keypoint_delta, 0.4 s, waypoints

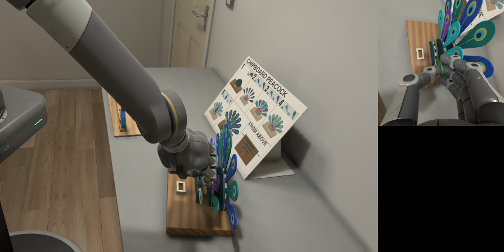R 82 534 643, 37 81 45, 93 -34 -14, 0, tips 0 -11 175, 30 6 176, 0 10 178, -30 4 176. Base. Camera 694, 6 53 85, 99 -11 0

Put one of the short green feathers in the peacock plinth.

R498509505503500499503499499t500506497i500501500m500491496r500501500 B500500500
